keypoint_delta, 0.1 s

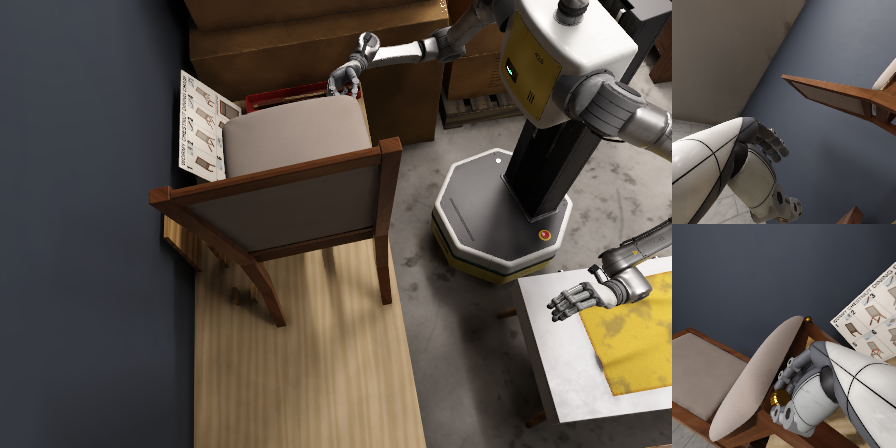R -87 1201 996, 19 -1 -98, -98 -3 -19, 19, tips 16 32 134, 26 67 135, 7 68 135, -11 44 64. L 422 1253 335, -85 27 -44, 31 95 -2, 59, tips 12 -13 134, 25 -89 135, 6 -89 135, -11 -89 131. Base. Camera 1598, -9 90 43, 100 10 0

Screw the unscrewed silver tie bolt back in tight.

R500499499485498498514505503t504536484i497482493m499481491r500501498 L500500500501504500498496500t500500500i500500500m500500500r500500499 B500500500
